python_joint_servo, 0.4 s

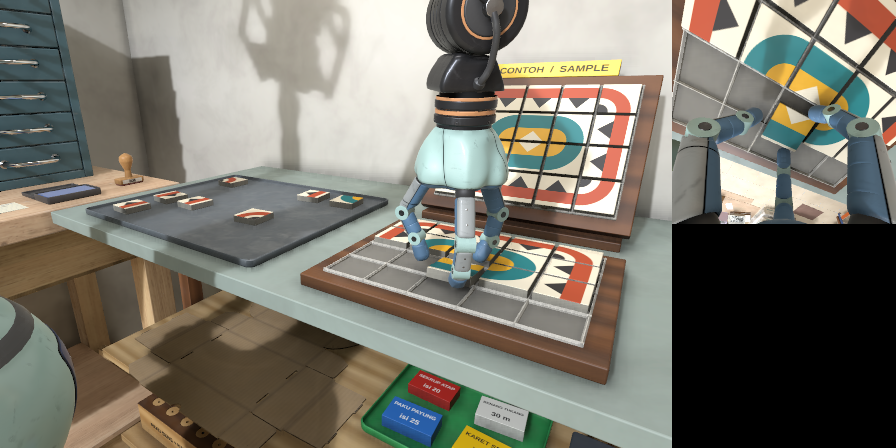R joints 43 32 102 12 40 40, 370 -338 40, 5 3 -100, -3 -100 -3, 61, tips 0 -36 146, 35 20 147, -35 20 147. Torso joints 288. Base. Camera -68 -480 229, 78 54 -31, 56 -83 -1
arm.servo_j([0.749, 0.562, 1.780, 0.217, 0.698, 0.690])
arm.gripper.move(0.061)
arm.move_thumb(0.000, -0.036, 0.146)
arm.move_index(0.035, 0.020, 0.147)
arm.move_middle(-0.035, 0.020, 0.147)
torso.move(0.288)
base.move(0.000, 0.000, 0.000)

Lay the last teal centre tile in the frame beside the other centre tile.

arm.servo_j([0.737, 0.544, 1.797, 0.267, 0.693, 0.664])
arm.gripper.move(0.062)
arm.move_thumb(0.000, -0.039, 0.146)
arm.move_index(0.034, 0.020, 0.147)
arm.move_middle(-0.034, 0.020, 0.147)
